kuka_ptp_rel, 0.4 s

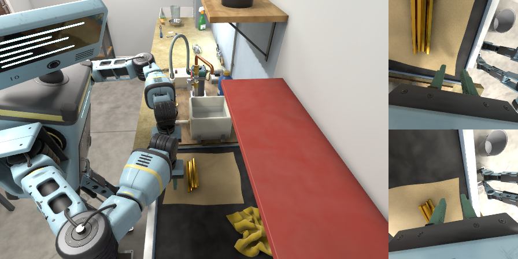R joints 115 59 -98 121 -87 87 -21, 401 -266 53, -1 0 -100, -99 12 1, 35. L joints 114 -4 -96 82 98 -84 -12, 418 -104 60, 0 0 -100, -99 13 1, 36. Torso joints 475. Base. Camera 403 -737 746, 14 73 -67, 98 -19 0

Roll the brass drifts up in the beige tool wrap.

R: PTP_REL {A1 -0.57, A2 0.11, A3 -0.25, A4 0.22, A5 -0.65, A6 -0.49, A7 0.13}
L: PTP_REL {A1 -0.61, A2 -0.09, A3 -0.39, A4 -0.12, A5 -0.54, A6 0.41, A7 -0.02}
